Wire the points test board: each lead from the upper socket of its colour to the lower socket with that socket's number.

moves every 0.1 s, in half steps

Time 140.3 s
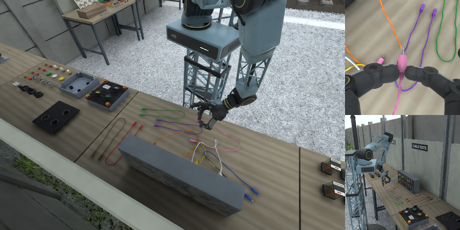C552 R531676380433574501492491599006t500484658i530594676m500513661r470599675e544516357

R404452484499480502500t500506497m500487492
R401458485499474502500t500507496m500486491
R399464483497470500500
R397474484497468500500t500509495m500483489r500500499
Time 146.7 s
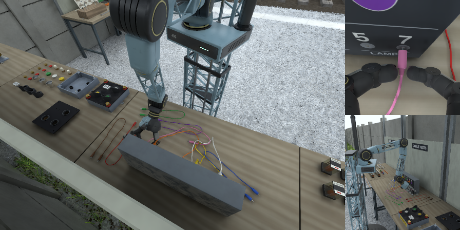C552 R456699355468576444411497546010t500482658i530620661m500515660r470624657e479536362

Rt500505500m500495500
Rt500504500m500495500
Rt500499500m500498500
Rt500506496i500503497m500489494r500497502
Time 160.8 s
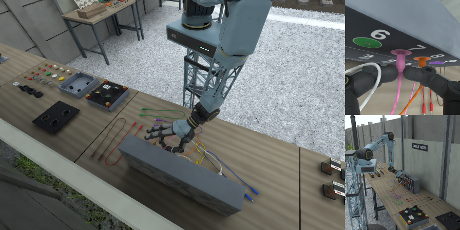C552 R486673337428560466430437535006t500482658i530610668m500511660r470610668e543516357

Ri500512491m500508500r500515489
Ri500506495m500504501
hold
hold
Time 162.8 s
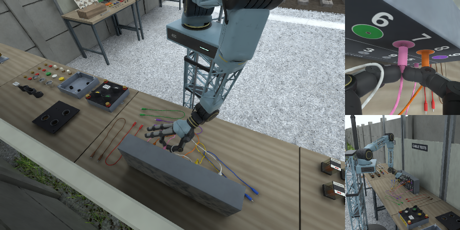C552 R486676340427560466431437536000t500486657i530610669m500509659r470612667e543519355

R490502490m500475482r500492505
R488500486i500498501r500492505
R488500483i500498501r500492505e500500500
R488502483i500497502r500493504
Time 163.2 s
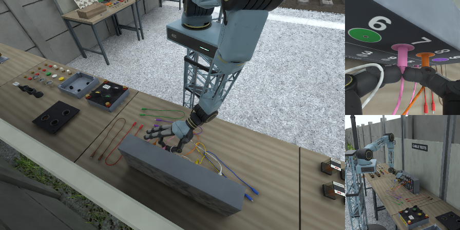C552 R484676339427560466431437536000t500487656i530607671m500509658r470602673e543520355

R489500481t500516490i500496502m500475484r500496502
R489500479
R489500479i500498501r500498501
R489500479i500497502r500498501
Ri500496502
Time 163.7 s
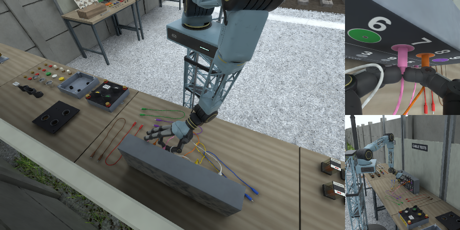C552 R484676339427560466431437536000t500488656i530604673m500509657r470599675e543520355

Ri500497501
Ri500499500
R494498485t500511495i500507496m500482491r500506496
R499496489t500501500i500516490m500496499r500515491
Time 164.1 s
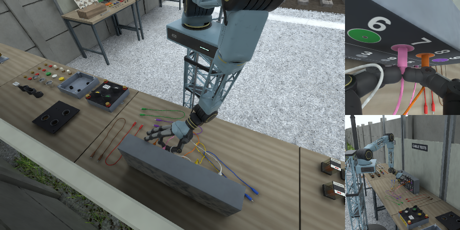C552 R484676339427560466431437536000t500487656i530601673m500509657r470598675e543520355

R500496493t500494502i500516490m500507503r500523484
R502496497t500493502i500515489m500508503r500519487
R503498500t500494502i500512490m500509503r500514489
R504500505t500495501m500505501
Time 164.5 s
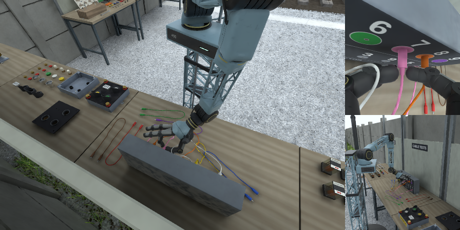C552 R484675338427559466432437536011t500482658i530619661m500516660r470621660e543519355

R502500507t500499500m500501500
hold
Rt500501500
hold
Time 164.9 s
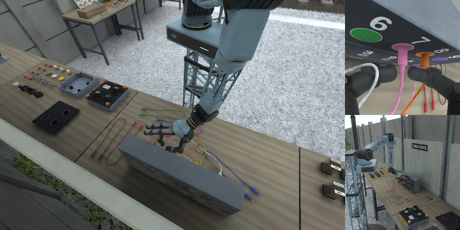C552 R485676339427560466431437536014t500480657i530624657m500518660r470624657e544519355

R502496504498502499500
R513486523496506495500
R523474545493512492500
R522464567490520490500
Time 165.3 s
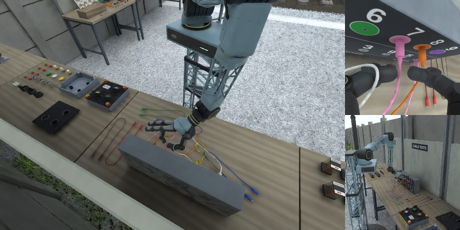C552 R487673344428561468431440541014t500481658i530624657m500517660r470624657e543516357

R510460579487528487500t500498500m500502500
R492466582487532485500t500495500m500505500
R477478583487532485500t500495500
R464492583487532487500t500496499
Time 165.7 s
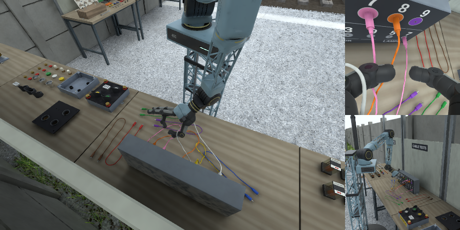C552 R487666361428566477437452561021t500476658i530624657m500521660r470624657e536506360

R458506581486532489500t500497500e444502497
R450518578486534489500e435516493
R445526579487534490500
R438534584487534490500t500502500
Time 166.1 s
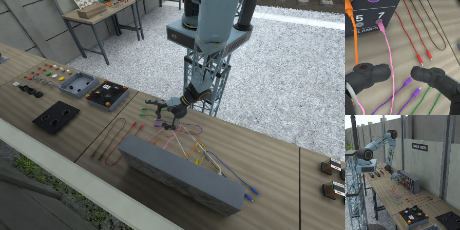C552 R478670377429569488451463579030t500469659i530625657m500522660r470624657e524510358

R433536590484534491500t500506499
R425536601482532491500t500512499
R412538612479530489500t500517498
R490496513498500499500t500515498m500507500 B500500500
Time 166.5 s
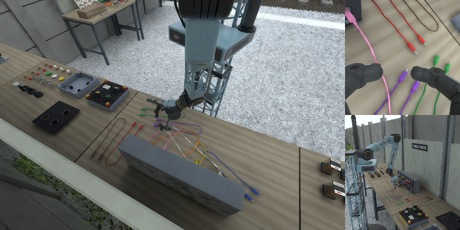C552 R473681386428569501471468590041t500458658i530625657m500522660r470624657e510522356

R496480505t500518498
Rt500519498
R470498530489496489500t500514499
R467500527
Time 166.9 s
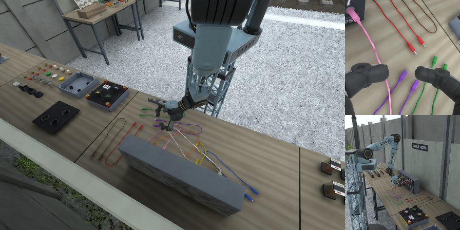C552 R475679383426568502468463587038t500468657i530625657m500529660r470624657e512520356

R481496525
R489494521
Rt500514499
R487496513
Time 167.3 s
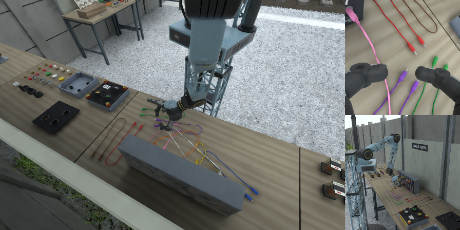C552 R474679384427568502468463587039t500467658i530625657m500529660r470624657e516520355

Rt500515498
R490494513
R489496511t500516498
R489496511
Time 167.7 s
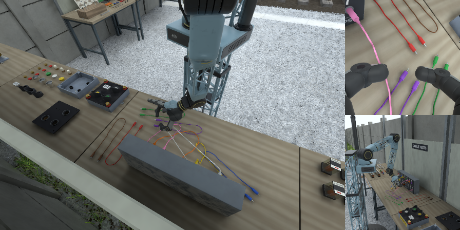C552 R475679383427568502468463587038t500468658i530625657m500529660r470624657e519520355

R489496511t500515498
R487496513
hold
R489492514t500511499
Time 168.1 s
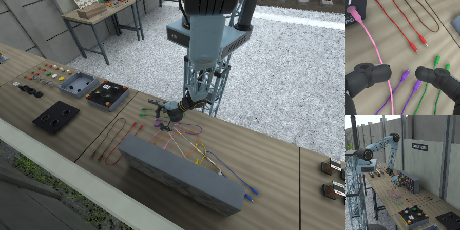C552 R475679383427568501468464588034t500472657i530625657m500529660r470624657e519520355

R500486510t500510499
R512480504t500507499m500502500
R527474498t500502500m500505500
R542470492t500496506m500508505
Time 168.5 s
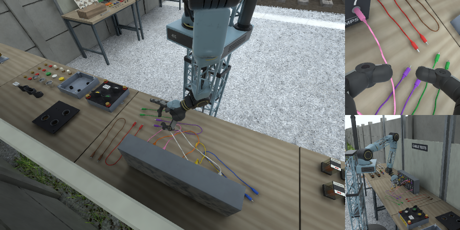C552 R480676382427568501468465588034t500473658i530625657m500531660r470624657e522517356

R553468483t500490513m500511510
R564468476t500485517m500510514
R569472472t500482516m500511513
R572476472t500482510m500511509
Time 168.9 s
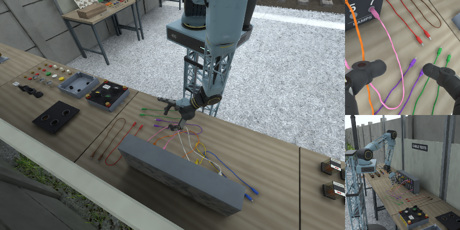C552 R492670377428569499467467589062t500459673i530625657m500544674r470624657e529509359

R570480471t500484504m500511504
R568486471t500486499m500511501
R565492474t500489497m500509500
R557494478
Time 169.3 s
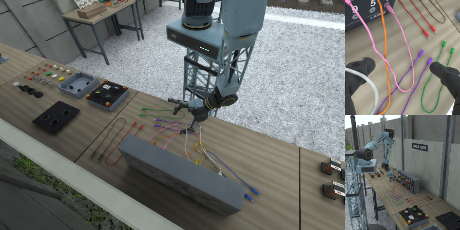C552 R507667371428569499467467589093t500441677i530625657m500557678r470624657e537506360

R551496479t500496499
R543496483
R535498487t500499500m500501500
R526500489e519500502
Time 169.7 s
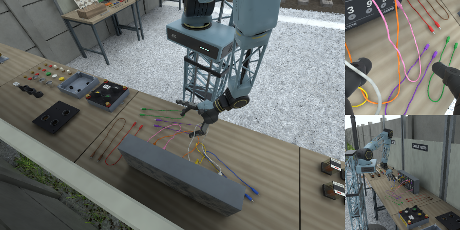C552 R517666367428569499467467589099t500437676i530625657m500560678r470624657e542506361

R518500493
R512498494
hold
R500500500
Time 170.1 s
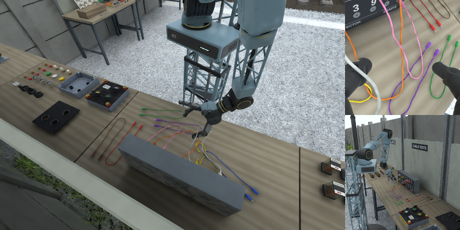C552 R519666366428569499467467589099t500438676i530625657m500560678r470624657e544506361

hold
hold
hold
R508492503
R515484507
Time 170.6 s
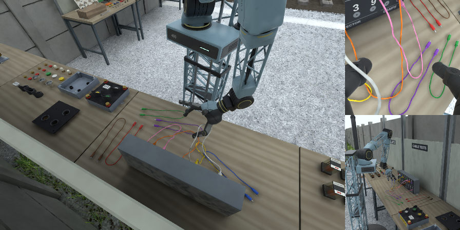C552 R520665367428569499467467589099t500438676i530625657m500560678r470624657e544505361

R524474511
R530468513
R535462514
R536460515
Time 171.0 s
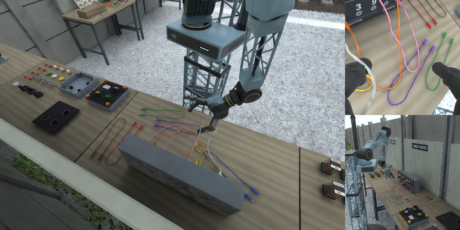C552 R527658369428569499467468589099t500438676i530625657m500560678r470624657e547499365

R535460517
R533464513
R527470511
R520476507
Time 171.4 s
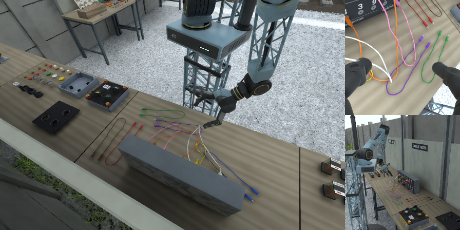C552 R534651372428569498467468589099t500438676i530625657m500560678r470624657e549493369

R511488506
hold
R500500500
hold
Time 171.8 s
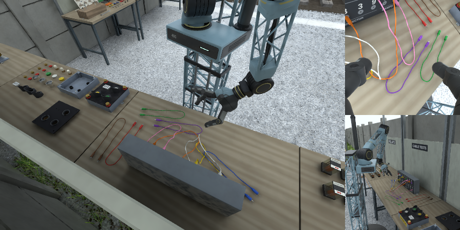C552 R535650372428569499467467589099t500438676i530625657m500560678r470624657e550492370

hold
hold
hold
R477502513497506498500t500502500m500498500
R454508528492512497500t500506500m500495500
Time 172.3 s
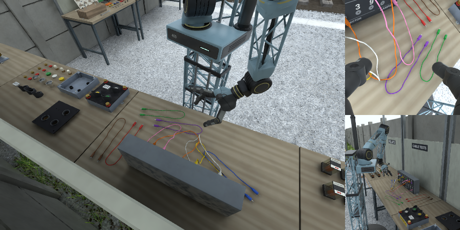C552 R532650374428570500469469590098t500438676i530625657m500560678r470624657e549491370

R432524539492514497500t500509500m500491500
R425540546492514497500t500511500m500489500
R420548545492512497500m500488497
R419552546494512498500t500506500m500488492
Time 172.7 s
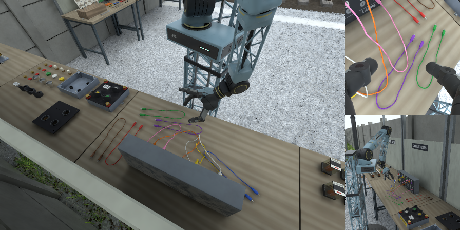C552 R516659383430571502478475594075t500448676i530625657m500547677r470624657e543496366

R418552548494512498500t500506497m500489487
R418552548494512498500t500508492m500490485
R419550546494512498500t500510487m500490489
R418550545494510498500t500511484m500490494
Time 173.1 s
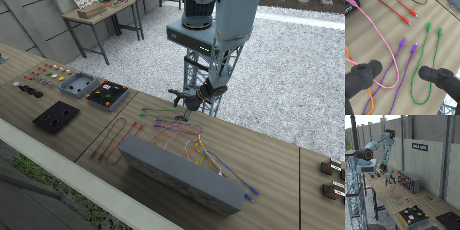C552 R498670393432573505486480597052t500458668i530625657m500533661r470624657e534508359

R416548547494510498500t500511488m500490498
R415548548493512500500t500508493m500495500
R415546548493512500500t500505497m500495500
R415546548493510500500t500504500m500496500
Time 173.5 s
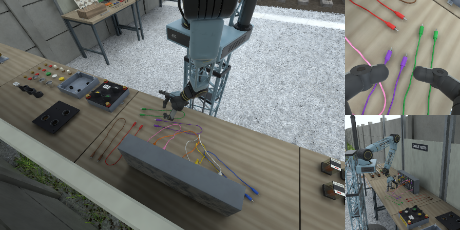C552 R480681403433574508494485599034t500468657i530625657m500525660r470624657e519522354

R415544548493510500500t500504501m500496500
R415544548493512500500t500504501
R415544548493512500500t500506501
R418544548493512500500t500503500i500499501m500497499
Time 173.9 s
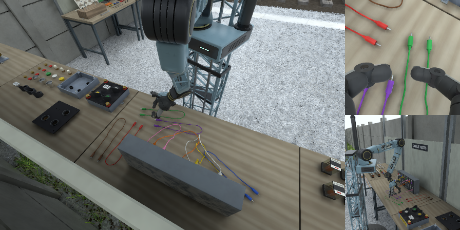C552 R462691414434574510503490599026t500473658i530625657m500522660r470624657e498536355

R426542544494510501500t500507497i500495504m500490495r500496504
R436542537494510501500t500501500i500501500m500501500r500501500e428548518
R455542526494510501500t500502499i500501500m500498499r500500501e445546516
R472538517494508501500t500500501i500503498m500505502r500502498e461538511
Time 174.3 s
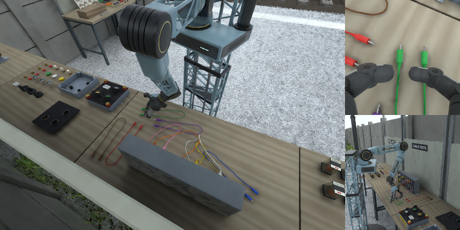C552 R450700421434574512511494599020t500476657i530625657m500519659r470624658e481546359

R488524509t500500501
Rr500501499
R500498500m500502501
Rm500501501
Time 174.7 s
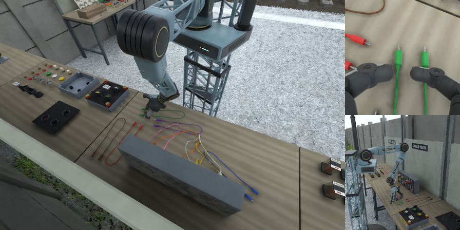C552 R449702421434574511511495599023t500476658i530625657m500522660r470625657e479550360

hold
hold
R489506501
R479514501500498500500
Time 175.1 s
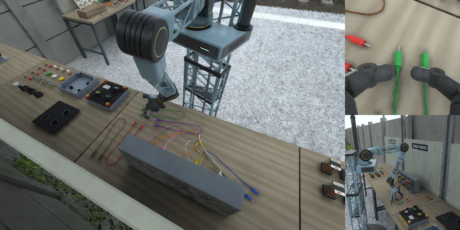C552 R447703421434574511511495599023t500476658i530625657m500522660r470625657e478550360

R473518502500496500500
R474518501
R482520501
R490520503
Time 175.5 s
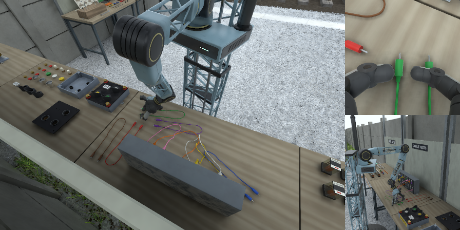C552 R443707422434574510510495599023t500476658i530625657m500522660r470625657e475554361

R496518502
R498514499t500502500m500498500
R500510500t500505500m500495500
R500508500t500505500
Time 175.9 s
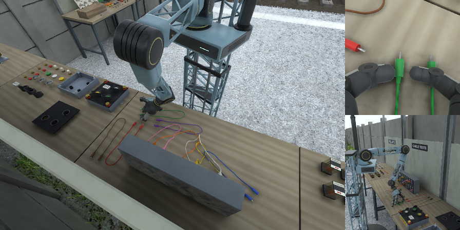C552 R442710422434574511510494599018t500478658i530625657m500520660r470626656e474556361

Rt500505500m500495500
R502506501m500495500
R502504501t500503500m500495500
Rt500498500m500495500
